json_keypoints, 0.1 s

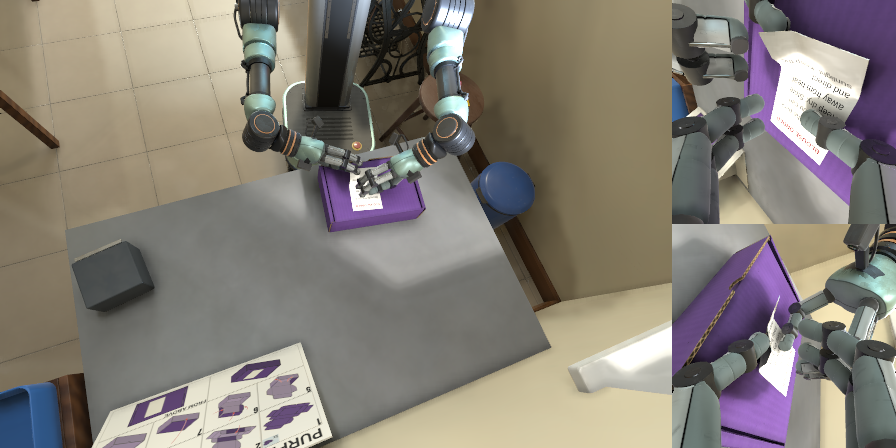R 593 -54 118, 23 91 -34, 35 25 90, 24, tips 0 -21 146, 12 20 146, -12 20 147. L 649 -16 103, 19 -68 -70, -17 68 -71, 30, tips 0 23 144, 12 -25 147, -12 -24 147. Base. Camera 1000 -217 895, -32 13 -94, 10 99 11
{"right": {"points": [565.8, -162.9, 158.6, 585.7, -59.0, 97.7, 601.2, -48.1, 137.3], "thumb": [0.0, -21.3, 145.5], "index": [11.5, 19.9, 146.4], "middle": [-11.5, 19.7, 146.7]}, "left": {"points": [625.6, 66.2, 187.0, 644.6, 1.1, 84.9, 653.1, -33.0, 120.5], "thumb": [0.0, 22.7, 144.1], "index": [11.5, -24.5, 146.7], "middle": [-11.5, -24.4, 146.7]}, "base": [0.0, 0.0, 0.000]}

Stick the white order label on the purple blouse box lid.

{"right": {"points": [562.2, -165.1, 155.6, 581.9, -61.3, 94.4, 597.7, -50.2, 134.5], "thumb": [0.0, -21.2, 145.6], "index": [11.5, 20.0, 146.3], "middle": [-11.5, 20.0, 146.8]}, "left": {"points": [624.8, 68.6, 171.1, 639.4, 15.5, 56.5, 654.3, -41.9, 115.7], "thumb": [0.0, 56.5, 147.0], "index": [11.5, -24.5, 146.8], "middle": [-11.5, -24.3, 146.8]}, "base": [0.0, -0.1, 0.000]}
